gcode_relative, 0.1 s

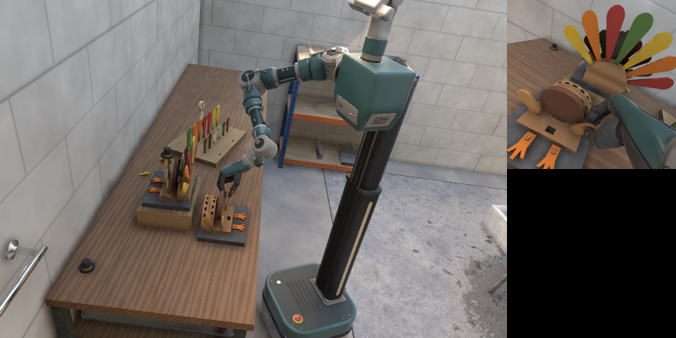R 485 -44 93, 13 19 -97, 92 -40 4, 1, tips 15 39 125, 24 55 126, 7 55 125, -10 43 56, -22 42 51. Base. Camera 907 1035 960, -36 -76 -54, -93 35 13

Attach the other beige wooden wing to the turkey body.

G91 G1 X0.1 Y0.1 Z-1.1 A0.0 B0.0 C0.0 S0.4
M100 (thumb) -0.8 -7.1 2.6
M100 (index) 0.8 3.3 1.6
M100 (middle) 0.6 3.4 1.7
